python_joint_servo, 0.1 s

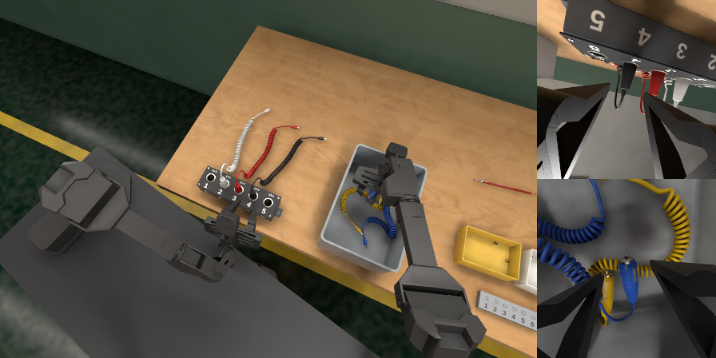R joints 30 42 65 0 73 19, 523 -209 46, 0 -1 -100, -19 98 -1, 56. L joints 85 39 92 -67 86 131, 283 64 89, 90 27 -34, -29 96 1, 40. Camera 145 -146 849, 29 25 -92, 58 -81 -4
right.servo_j([0.517, 0.742, 1.138, -0.006, 1.267, 0.328])
right.gripper.move(0.056)
left.servo_j([1.485, 0.686, 1.598, -1.174, 1.495, 2.294])
left.gripper.move(0.040)

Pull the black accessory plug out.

pass
